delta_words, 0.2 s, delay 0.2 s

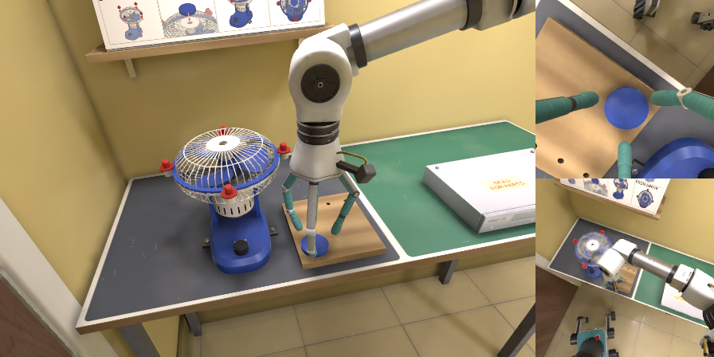R 56 409 397, 0 100 0, -96 0 -27, 63, tips 0 -38 199, 33 19 200, -32 19 200. Base. Camera 454, -4 57 82, 100 8 0

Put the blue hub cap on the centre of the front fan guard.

R left 1 down 19 near 2 ccw 1 open 1t500501500i500500500m500500500
